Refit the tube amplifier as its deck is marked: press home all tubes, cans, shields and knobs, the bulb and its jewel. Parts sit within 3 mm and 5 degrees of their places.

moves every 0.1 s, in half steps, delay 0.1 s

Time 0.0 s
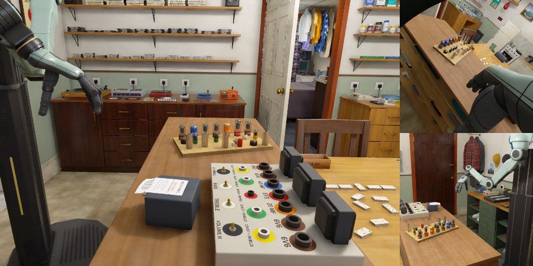C517 R410540436500600500593500537115t519487648i527625649m505626650r484626645e359514496

hold
R511498516
R527498537500502500500
R542496561
R555496578500502498500
R561496588502504498500
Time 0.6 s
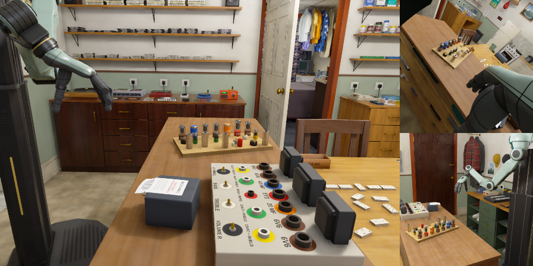C517 R417539446500600500593500536115t519487648i527625649m505626650r484626645e361518500

R561496588
R559494586502504498500
R559496588
R557496590500502498500
R555496592500502500500
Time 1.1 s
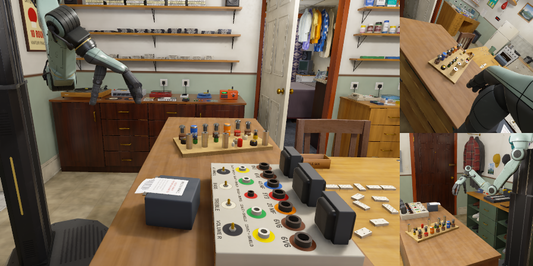C517 R434538470501600500594499533115t519487648i527625649m505626650r484626645e366525515

R555496592502504498500
R553496592
R549496594502502498500
R547496594
R543496597502502498500
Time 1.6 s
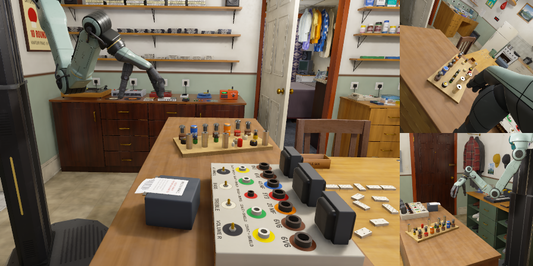C517 R448537496502600500595498530115t519487648i527625649m505626650r484626645e370530529

R543494599502504498500
R539496599
R537496599500502498500
R535496599500504498500
R531496601
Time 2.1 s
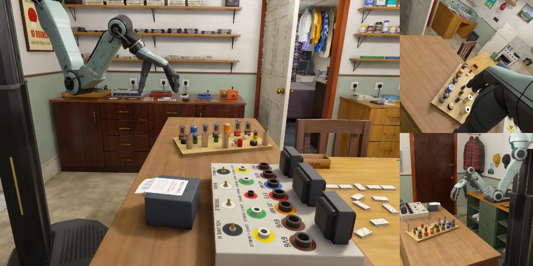C517 R460535524502600500596498527115t519487648i527625649m505626650r484626645e372533541

R529494603502502498500
R527496603502502498500
R525496603502502498500
R523496603502502498500
R522496605502504498500
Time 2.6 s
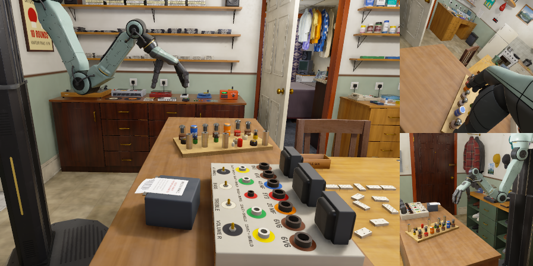C517 R468534552503600501597497525115t519487648i527625649m505626650r484626645e374534552

R520494605
R519494603500502498500
R519496603502502498500
R515496594502502498500
R513494578500502498500
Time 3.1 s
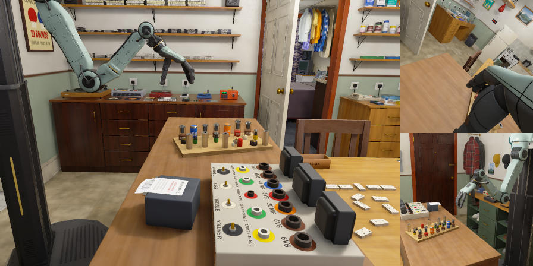C517 R473533581504600501598496522115t519487648i527625649m505626650r484626645e377533563

R508496550
hold
R500500500502500500500
hold
hold
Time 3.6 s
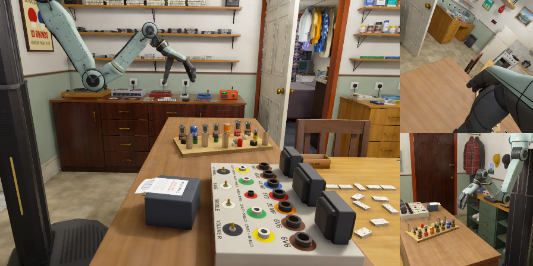C517 R474532590505600501598495521115t519487648i527625649m505626650r484626645e379532568

R500500502 B500500499
B501500496
B501500491
B501500486
B502500481
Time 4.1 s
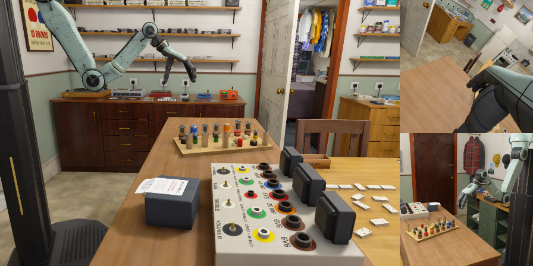C517 R475532587505600501598495519115t519487648i527625649m505626650r484626645e379532567

B503500477
R502500498 B503500473
B503500469
B504500465
B505500462
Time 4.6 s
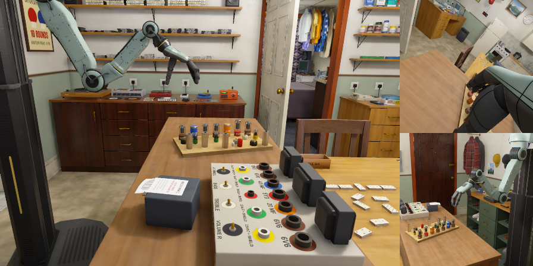C517 R480532572505600500599495509115t519487648i527625649m505626650r484626645e381532562

B505500458
B505500454
B505500451
R498500498 B506500448
B507500445
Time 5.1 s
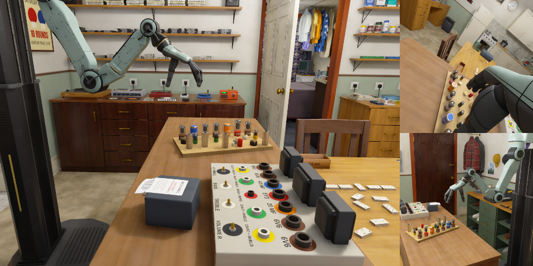C517 R483532544505600500600495492115t519487648i527625649m505626650r484626645e385532552

R500500498500502500500 B507500442
B507500439
B507500437
B507500436
B507499434
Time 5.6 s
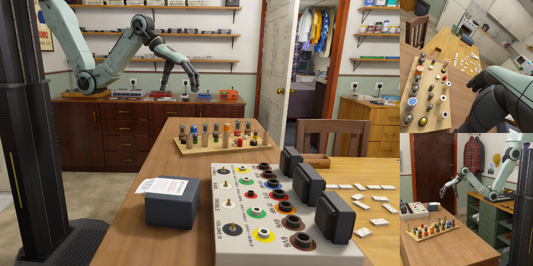C517 R480532507504600498595495468115t519487648i527625649m505626650r484626645e386532538

B508499432
B508499432
B508499431
B508499430
B508499430
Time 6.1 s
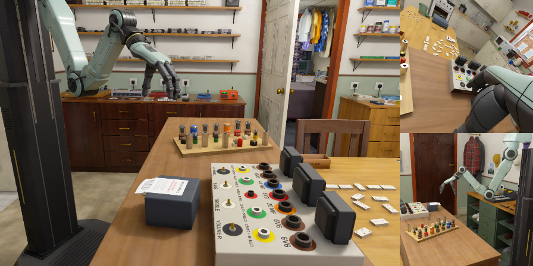C517 R466532468504600497583495444115t519487648i527625649m505626650r484626645e384532523

B508499430
B508499430
B508499431
B508499432
B508499433
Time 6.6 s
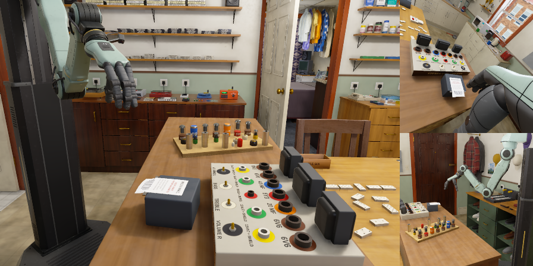C517 R442532432503600496565495424115t519487648i527625649m505626650r484626645e377532507

B508500435
B507500437
B507500438
B507500440
B506500442
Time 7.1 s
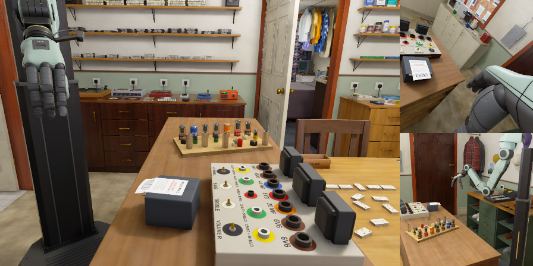C517 R413532407502600496544495410115t519487648i527625649m505626650r484626645e368532495

B506500445
B506500448
B506500451
R502500500 B505500455
B505500459
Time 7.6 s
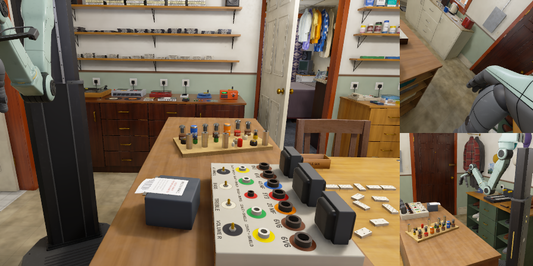C517 R384532392501600495525495403115t519487648i527625649m505626650r484626645e358532487

B504500462
B504500465
B503500470
B503500474
R502500502 B503500479
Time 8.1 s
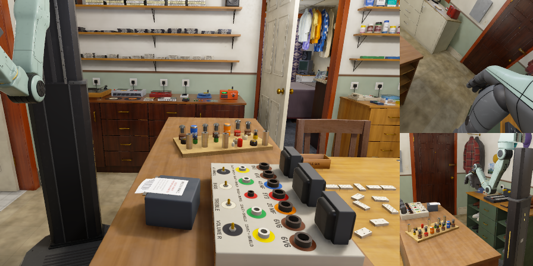C517 R364532385501600495512495401115t519487648i527625649m505626650r484626645e351532483

B502500483
R502500500500498500500 B501500487
B501500491
hold
B504500499
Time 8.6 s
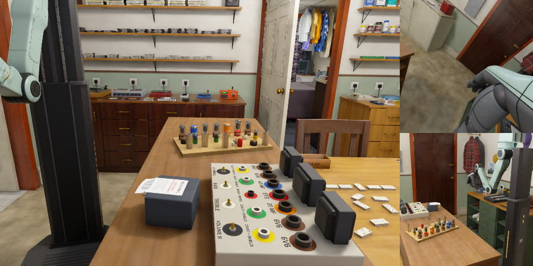C517 R356532384501600495508495400115t519487648i527625649m505626650r484626645e347532482

R502500500 B512500500
B524500501
B534500501
B543500500
B550500500
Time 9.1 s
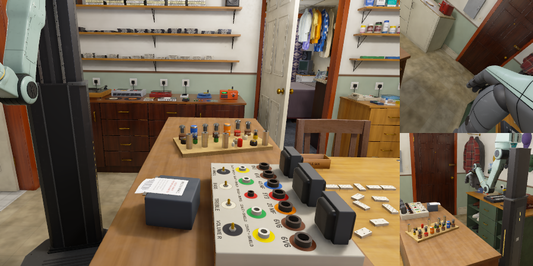C517 R359532373501600495508495400115t519487648i527625649m505626650r484626645e350532473

B554500500
B556500500
B556500500
B554500500
B549500500
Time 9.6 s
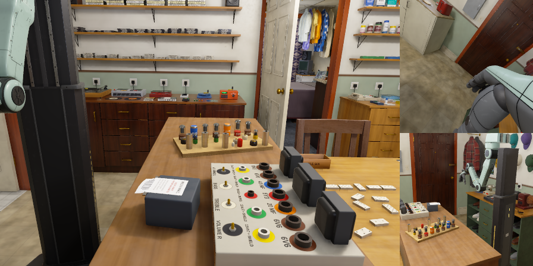C517 R367532343500600495508495400115t519487648i527625649m505626650r484626645e357532444

B541500500
B532500500
B523500500
B512500500
B503500502
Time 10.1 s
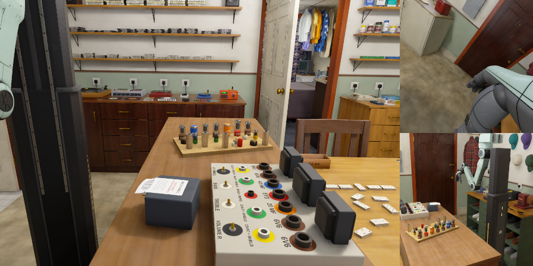C517 R372533324500600495508495400115t519487648i527625649m505626650r484626645e362532423

B500500507
B500500515
B501500523
R504502498 B503500531
B504500537
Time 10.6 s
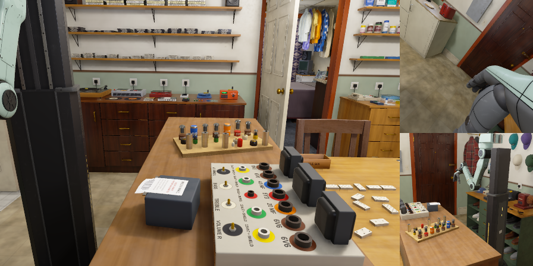C517 R380532326501600495513495401115t519487648i527625649m505626650r484626645e365532423

B503500542
B503500547
R500498502 B504500553
B505500557
B505500561
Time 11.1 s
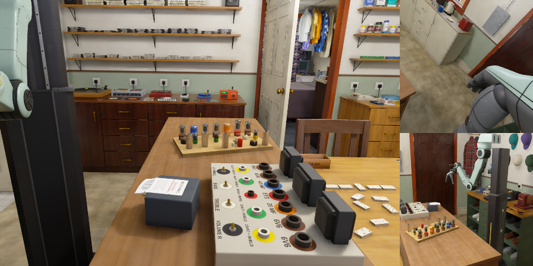C517 R409532331502600495531495405115t519487648i527625649m505626650r484626645e376532423

B505500563
R502500502 B505500565
B505500567
B505500567
B505500566
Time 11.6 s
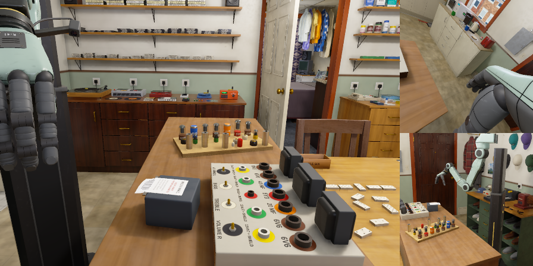C517 R447532346503600496553495415115t519487648i527625649m505626650r484626645e391532427

B506500564
B505500562
B505500560
B504500556
R498498500 B504500551
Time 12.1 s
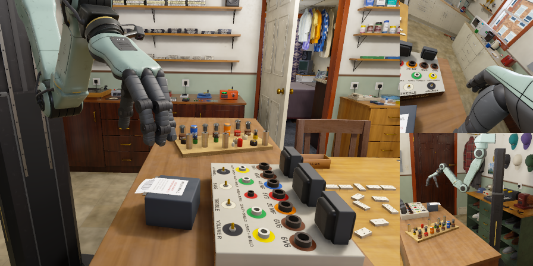C517 R478532369503600497572495431115t519487648i527625649m505626650r484626645e405532435

B504500545
B504500540
R500500498 B503500534
B502500527
B501500519
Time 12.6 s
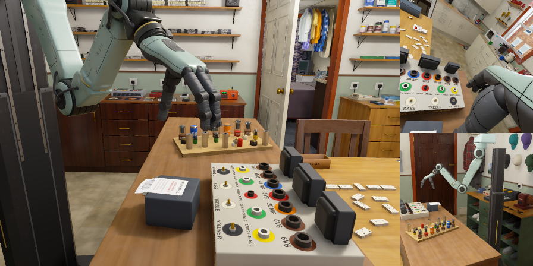C517 R495532388504600497582495443115t519487648i527625649m505626650r484626645e413532442

B501500512
R498500498 B501500505
hold
hold
hold
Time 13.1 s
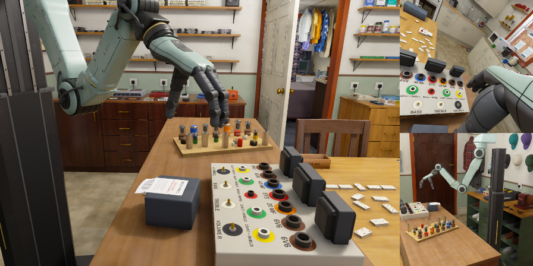C517 R498532391504600497584495445115t519487648i527625649m505626650r484626645e415532444

hold
Rm500499500
Ri498500500m500486501r500492501
Ri495500500m500449485r500462497
Ri493500499m502433456r502429468
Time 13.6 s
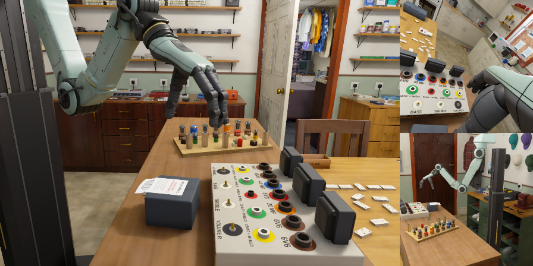C517 R498532391504600497584495445114t519487648i526625649m505616650r484620646e415532444

Rm503449447r502437444
Rm502479462r504468442
Rr501493466
Rm500499493
Rm500500495
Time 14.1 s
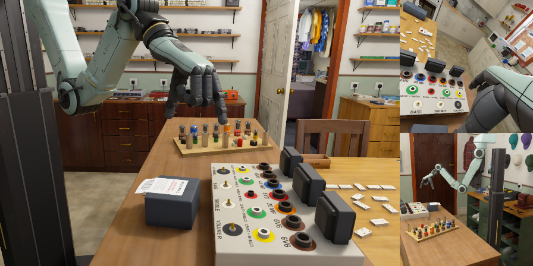C517 R498532391504600497584495445082t520487648i520625648m507552594r486549581e415532444

R500498512500498500500t500502501i500491502
R503496538500496500500t500506501i500487502
R504494564500494500500t500509501i500486501
R505492588500490500500t500511501i500489500
R505488602500488500500t500509501i500490500
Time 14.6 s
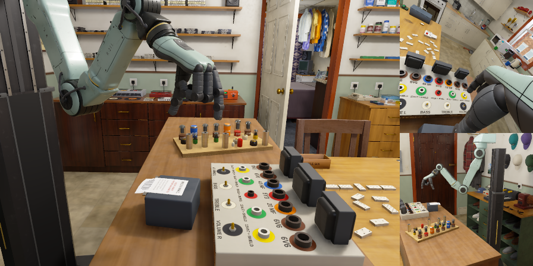C517 R499531401504600497586495449069t520493649i520610650m508552590r486548580e414533447

R506488606500488500500t500506499i500490495
R506490606500488500500t500505498i500489489
R506490606502488500500t500507499i501490484
R506490606502488502500t500508499i502491486
R508488606502488502500t500509495i502492492
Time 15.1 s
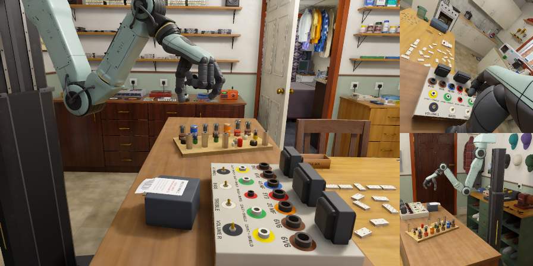C517 R500528431505600497591494459046t520507649i521592636m508552590r486548580e412536457

R508490606502488500500t501510487i502491497
R508490606502488500500t502511482i501494499
R506490606502488500500t502510486i501495500
R506488606502486500500t501510492i500497500
R508488606502488500500t500510497
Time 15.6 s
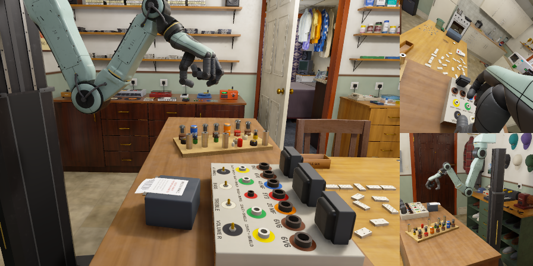C517 R502525461505600498595495469024t522524630i523581631m508552590r486548580e414536467

R508488606500488500500
R508490606500488500500t500498499i500497499m500500499
R506490606502488500500t501505498i502489496m500500497r500501497
R506488606502488500500t500499500i500500501m500501500r501500500
R505488604502488500500t500502501i499503501m500500501r500500501
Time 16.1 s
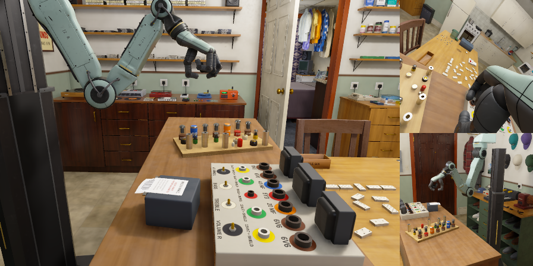C517 R504522490505600498598494480012t522532627i524574628m508552588r486549578e418534477

R507490596502488500500
R505492582502490500500t500502501
R504494558502492500500
R501496528
hold
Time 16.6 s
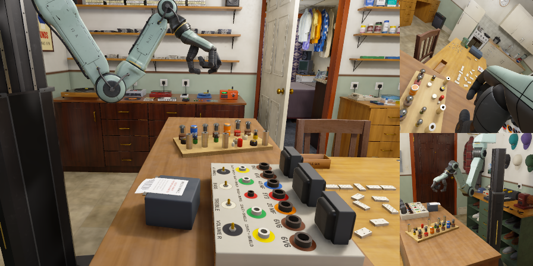C517 R505520512505600499599495489013t522533629i523579630m508552590r486548580e422531487

hold
hold
R500504498
R500514500e500512500
R500528500e502530502
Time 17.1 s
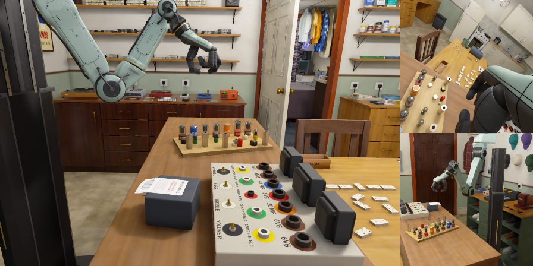C517 R505521512505600500599495489013t522533629i523579630m508552590r486548580e422531487

R500542500e500542500
R502550500e496544498
R500550500e494544498
R498544498e498542500
R498540498e502540500
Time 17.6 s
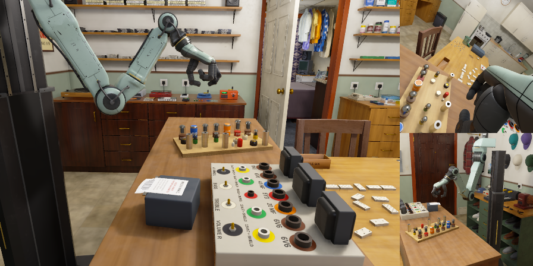C517 R505533512505600500599495489013t522533629i523579630m508552590r486548580e421541487

R500536500e504538502
R500528500e510534506
R500512500
hold
hold
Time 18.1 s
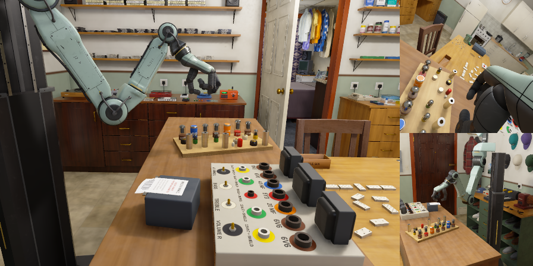C517 R505540512505600500599495489013t522533629i523579630m508552590r486548580e422551488

hold
hold
hold
Rt500497505i499505507m500500505
Rt500485515i498519517m499503523
Rt500469519i503534518m498528548
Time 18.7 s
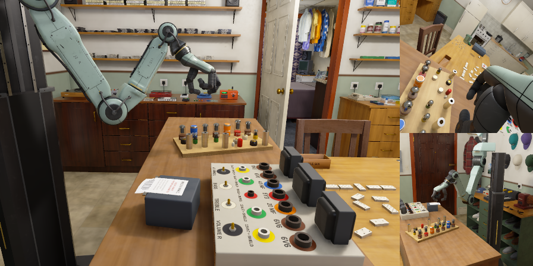C517 R505540512505600500599495489014t522533630i523580632m508552591r486548580e422550487

Rt499463513i505537510m498564552
Rt498470503i508523502m500561533
Rt498484498m502545509
Ri504503500m503519500
hold
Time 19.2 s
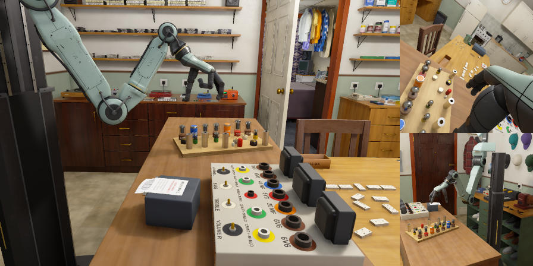C517 R505540512505600500599495489112t521489648i529624650m506617650r486548580e422550487

Rt499501501i501500500m501500500
R510494504500498500500t500509501i500497500m500495500
R526484511500492500500t500512501i500494500m500491500
R551490522500486500500t500511501i500492500m500490500
R573510534500482500500t500509501i500492499m500489500
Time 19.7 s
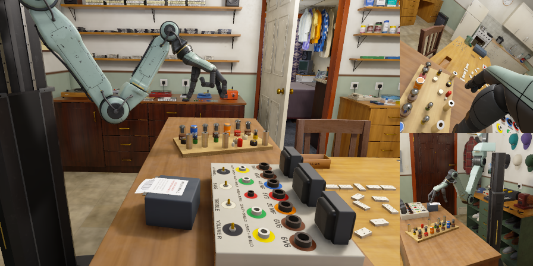C517 R508538513505600500599495492107t520494648i530619651m508620650r486548580e425549488

R583526537500482500500t500504499i500492499m500489500
R585536537500482500500t500503498i500491500m500489500
R583540539500482498500t500505499i500491500m500490500
R583544537502482498500t500508500i500490500m500490500
R581548535502482498500t500510500i500489500m500489500
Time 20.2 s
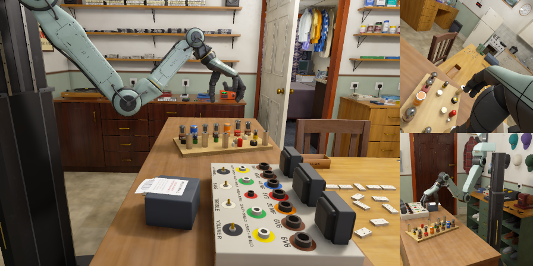C517 R530545523504600499600496509079t520505649i530605650m508602650r486548580e435542491

R579552535502482498500t500511500i500489500m500489500
R577554535502484496500t500510500i500489500m500489500
R575554534502484496500t500510500i500489500m500489500
R569554532502484498500t500510500i500493500m500495500
R563556528502486498500t500510500i500494500m500495500
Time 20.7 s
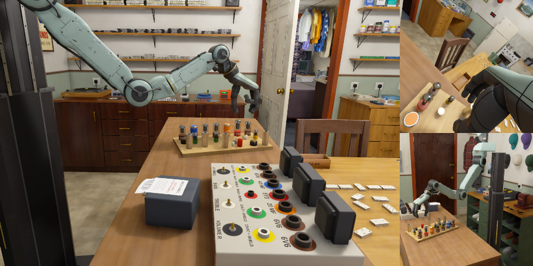C517 R552559533504600501597496525047t520520649i530587650m508585650r486548580e446534492

R553554522502486496500t500501499i500498499
R537550515500490496500t501515496i499489498m499489497r500500498
R522542509500494498500t500502500i500498500m500499500r501500500
R508524506t500502501
Rt500504500i500498500m500500499r500500499
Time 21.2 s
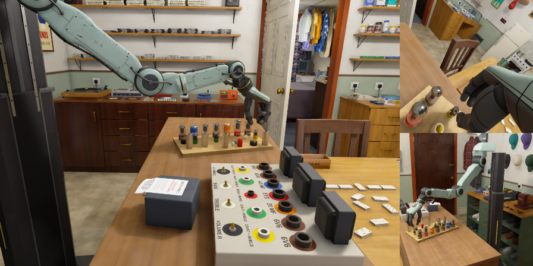C517 R564573539504600501593496536022t520535647i530577649m508576649r486548579e455525494

Rt500500501i501501500m500502500r499500500
hold
Rr500500501
hold
R502500502
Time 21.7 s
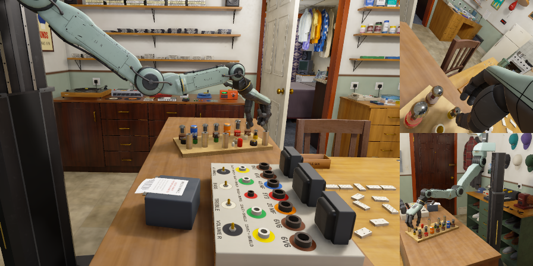C517 R564574539504600501593496536028t520532649i531580650m508580650r486548580e455525494

hold
hold
hold
R500520500t500505499i500498500m500498500
R500540502t500507499i500496500m500496500
R500544500i500496500m500495500
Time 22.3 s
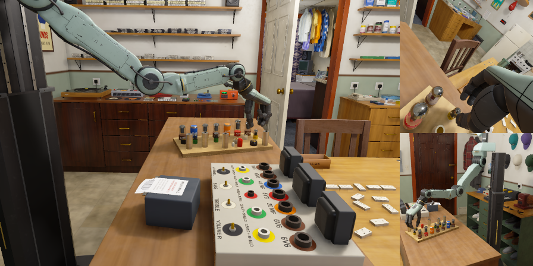C517 R565575539504600501593495536027t520533649i531579650m508580650r486548580e455524494

R500534500t500504500i500496500m500495500
R500520500t500503500i500496500m500495500
R500508500i500495500m500495500
R500502500t500501500i500495500m500495500
Rt500499500i499500500m501500500
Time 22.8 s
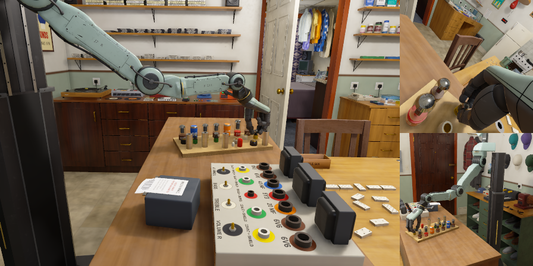C517 R565583539504600501593495536014t520539649i531573650m508572650r486548580e455524494

Rt500505498i499499499m500499499r500500499
Rt501511497i499496498m500497498r500500496
Rt501514496i499494498m499494498
Ri499494498r500500496
Rr500500497
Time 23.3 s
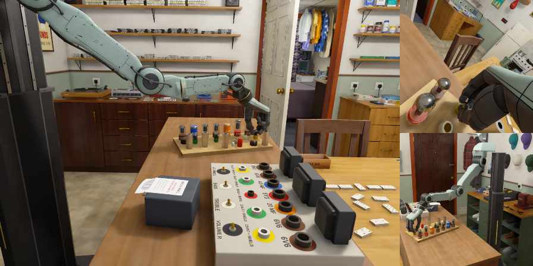C517 R565583539504600501593495536011t520541648i531572650m508571649r486548577e455524494

Ri499493498r500500497
R500496498r500501497
R496478492i499494498r500501497
R493458478
R486450450m500495497r500501497
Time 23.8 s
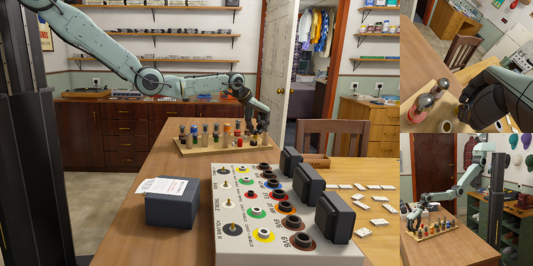C517 R564582539504600501593496536011t520541648i531572650m508571650r486549572e454525494

R475456421
R471466405502498500500
R471472399m500495498r500501498
R471478399
R471480401
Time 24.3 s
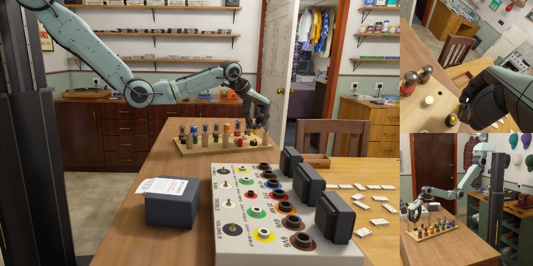C517 R558570518506600502593494536011t520541648i531572649m508571649r486551568e447535483

R471484399
R471486397
R470486395498498502500
R470486395
R470490395
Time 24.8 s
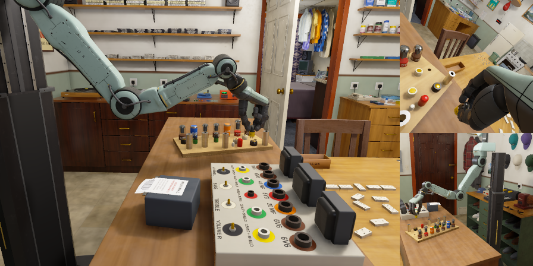C517 R550566490505600502593494537011t520541648i531572649m508571649r486551567e441542470

R471492397
R469494397
R469496397
R471498397
R471500397
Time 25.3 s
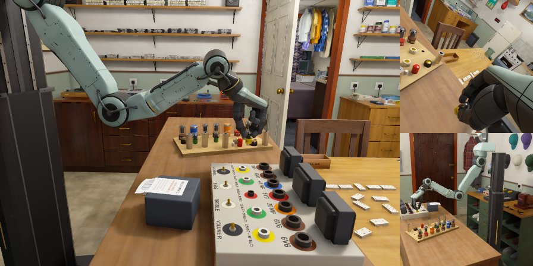C517 R541563462505600502593495537011t520541648i531572649m508571649r486551567e436545458

R471506401
R473512409500498500500
R478520429
R486524454
R493514480
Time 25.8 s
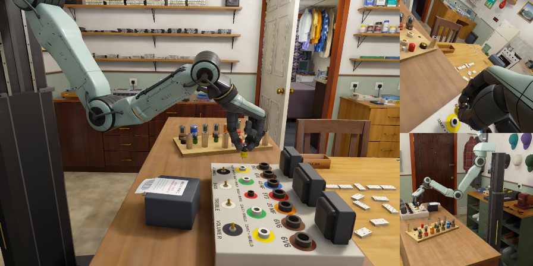C517 R534566437505600502592494538011t520541648i531572649m508571649r486551567e432545448

R498504496
R500500500
hold
hold
hold
